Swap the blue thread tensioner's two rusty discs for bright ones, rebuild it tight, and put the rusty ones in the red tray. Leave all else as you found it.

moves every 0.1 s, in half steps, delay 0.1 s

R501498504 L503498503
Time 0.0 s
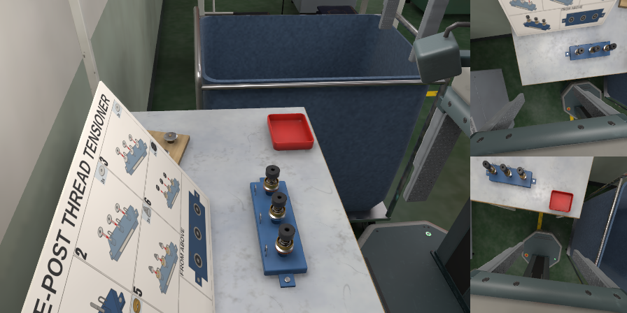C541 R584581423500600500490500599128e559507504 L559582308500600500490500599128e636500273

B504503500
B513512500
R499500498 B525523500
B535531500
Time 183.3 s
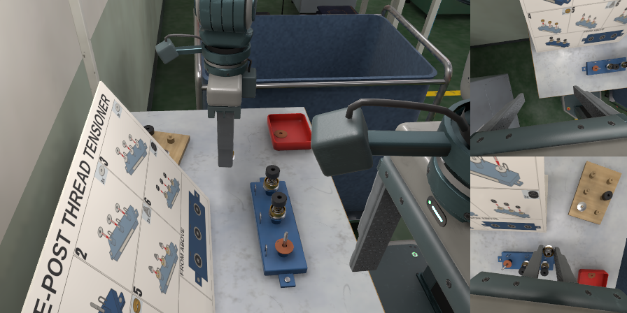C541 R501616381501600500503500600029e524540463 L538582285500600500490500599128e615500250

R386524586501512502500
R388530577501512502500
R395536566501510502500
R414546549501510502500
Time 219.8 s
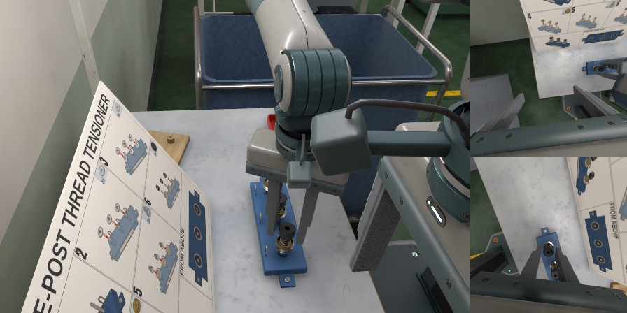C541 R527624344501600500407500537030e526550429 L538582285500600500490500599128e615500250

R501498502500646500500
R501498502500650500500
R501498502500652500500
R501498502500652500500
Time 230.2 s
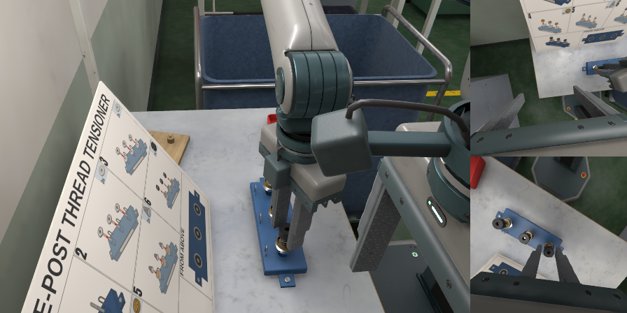C541 R527625344500600501554501416035e528538427 L538582285500600500490500599128e615500250

R501500502500350500500
R501498502500350500500
R501498502500348500500
R501498502500348500500
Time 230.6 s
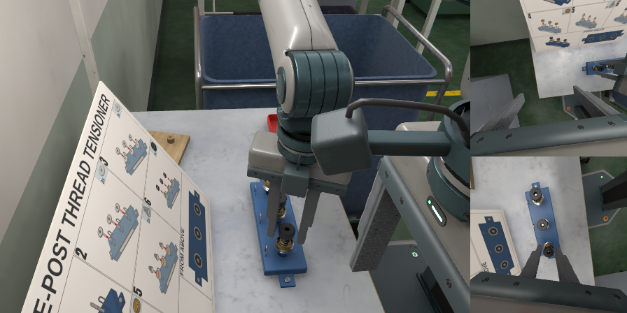C541 R527625344500600500599500484035e527541428 L538582285500600500490500599128e615500250

R503498503500348500500
R503498501500348500500
R501498504500350500500
R501498502500350500500
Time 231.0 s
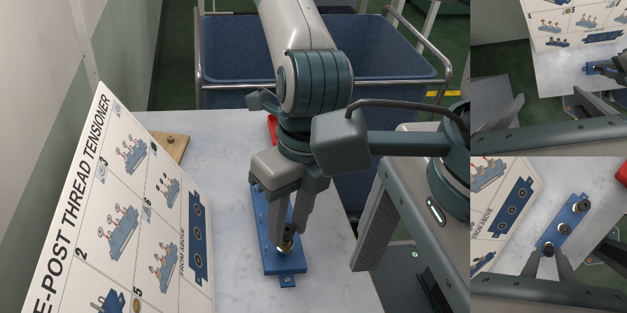C541 R527625344500600500578500563035e527545429 L538582285500600500490500599128e615500250

R501498502500350500500
R501498502500348500500
R503498503500348500500e499512498
R503498501500348500500
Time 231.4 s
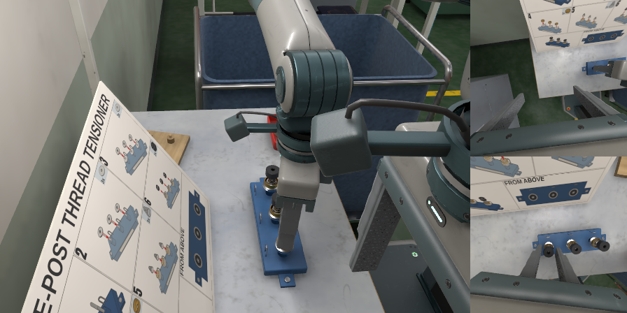C541 R527625344500600500506500600035e526548429 L538582285500600500490500599128e615500250

R503498501500348500500
R503498501500348500500
R501498504500356500500
R501498504500396500500
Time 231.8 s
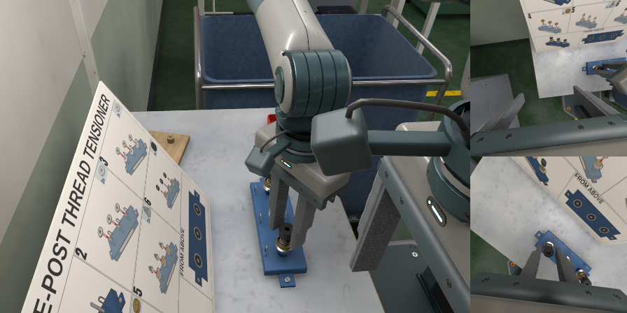C541 R527625344500600500430500571035e526549429 L538582285500600500490500599128e615499250

R501498504500440500500
hold
hold
hold
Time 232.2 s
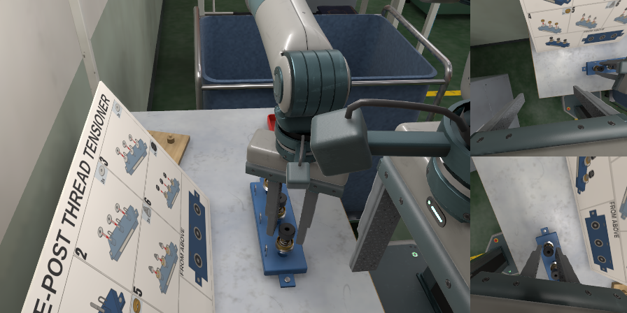C541 R527625344501600500406501533035e526550429 L538582285500600500490500599128e615499250

hold
R503498501498546501465
R503498501500594500500
R501498502500632500500
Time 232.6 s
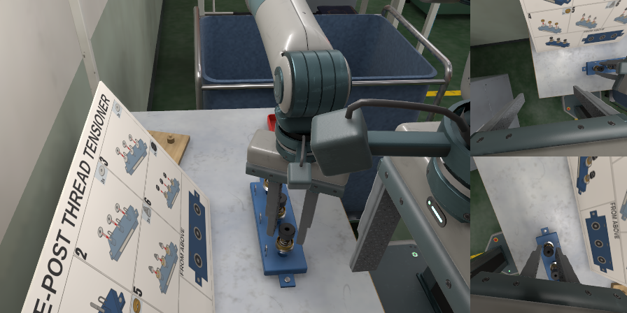C541 R527625344501600500407501536035e526550429 L538582285500600500490500599128e615499250

R501498502500646500500e502488495
R501498502500650500500
R501498502500650500500
R501498502500650500500
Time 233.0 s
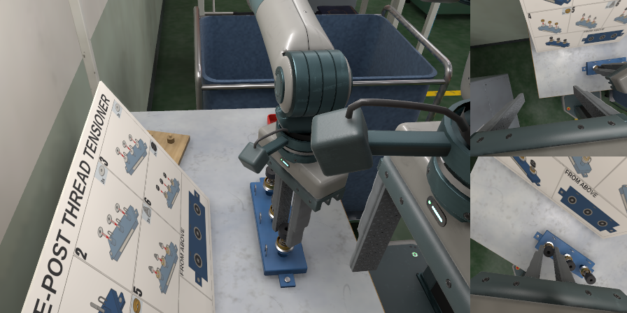C541 R527625344500600500457500590024e526549429 L538582285500600500490500599128e615500250

R501498502500650500500
R501498504500652500500
R501498504500652500500
R501498504500652500500e503484492
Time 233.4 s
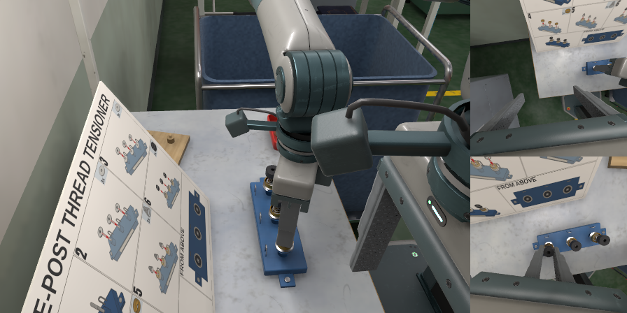C541 R527625344500600500537500593024e527547429 L538582285500600500490500599128e615500250

R501498504500652500500
R501498504502652499500
R501498504502652499500
R501498504502652499500
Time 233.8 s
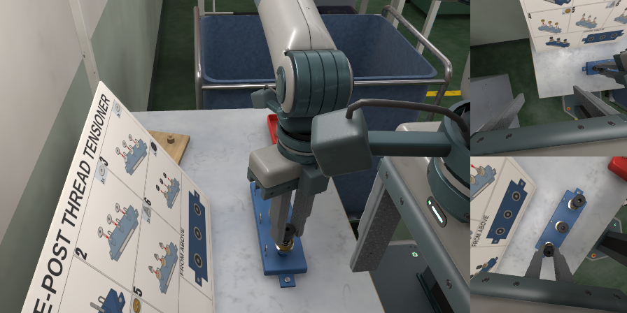C541 R527625344500600500594500534024e527544429 L538582285500600500490500599128e615499250

R501498504500652500500
R501498504500650500500e506478489
R501498504500650500500
R501498504500650500500
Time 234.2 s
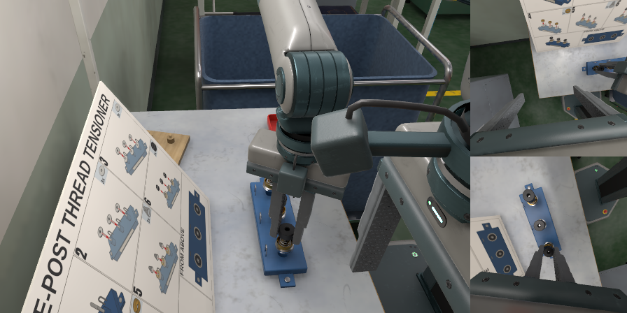C541 R527625344500600500588500453024e527541428 L538582285500600500490500599128e615500250

R501498504500652500500
R501500504500652500500
R503500503500652500500
R503500503500652500500
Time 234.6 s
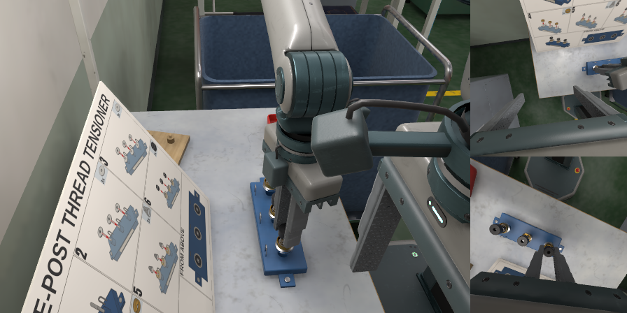C541 R527625344500600500525500403024e528537427 L538582285500600500490500599128e615500250

R503500503500652500500
R503500503500652500500e512470487
R503500503500644500500
R503500503500604500500
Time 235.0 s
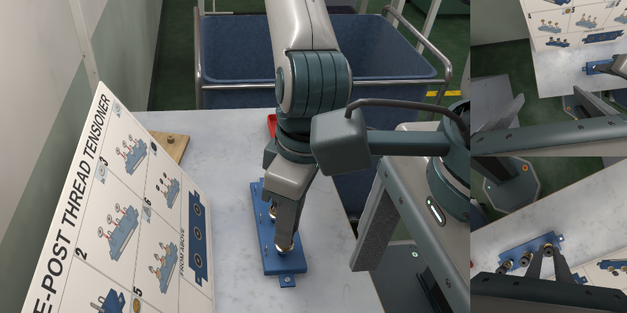C541 R527625344500600500445500417024e530533426 L538582285500600500490500599128e615500250

R501500504500560500500
hold
hold
hold
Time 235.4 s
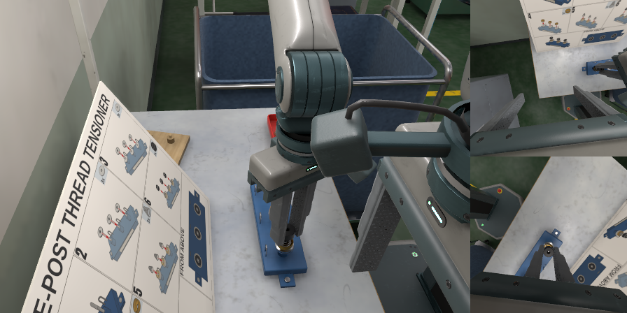C541 R527625344500600500414500450024e531529425 L538582285500600500490500599128e615500250

hold
R501498502
hold
hold
hold
R501498502500500500500
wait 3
R501498504500454500511
